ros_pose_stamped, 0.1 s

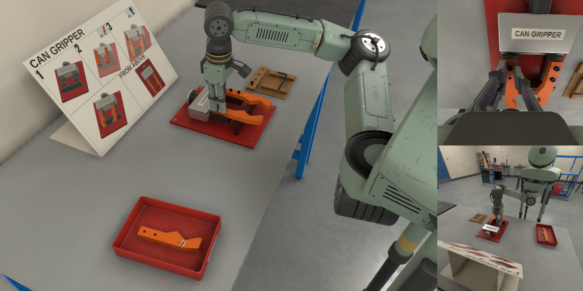R 678 -109 82, 0 0 -100, 25 -97 0, 14. Base. Camera 185 507 712, 44 -55 -71, -79 -62 -2
pose: {position: {x: 0.6785, y: -0.1093, z: 0.0825}, orientation: {x: -0.992, y: -0.124, z: 0.000, w: 0.001}}
gripper: {position: 0.0138}
base: {forward: 0.0000, left: 0.0000, turn_left: 0.000}

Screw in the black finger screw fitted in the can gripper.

pose: {position: {x: 0.6800, y: -0.1123, z: 0.0830}, orientation: {x: -0.928, y: -0.374, z: 0.001, w: 0.001}}
